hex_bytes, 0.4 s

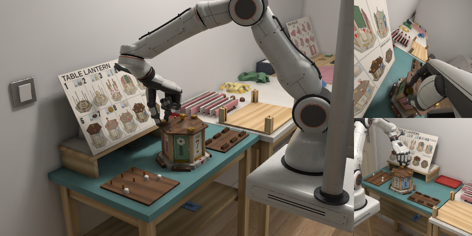R -71 551 1459, 0 100 0, 74 0 67, 13, tips 16 42 177, 29 90 179, 10 63 98, -14 59 88, -31 58 79. Base. Camera 720, -1 35 94, 100 3 0

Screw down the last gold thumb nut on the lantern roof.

800800800800800800FFF7F58A77F581A75E7E8800800800800800800800800800800800800
